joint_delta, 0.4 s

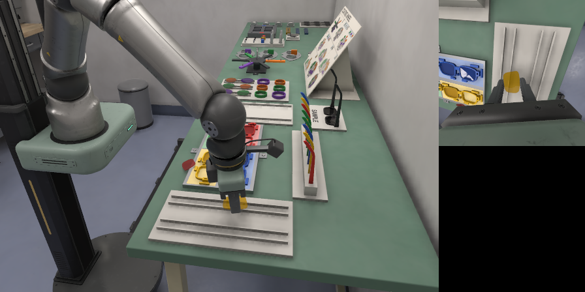R joints 47 42 22 90 -3 54 -40, 540 -250 54, 5 22 -97, 22 -95 -21, 34. Torso joints 481. Camera 622 -803 522, -17 84 -51, 98 18 -3

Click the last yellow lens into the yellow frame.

R528422580669413410258497
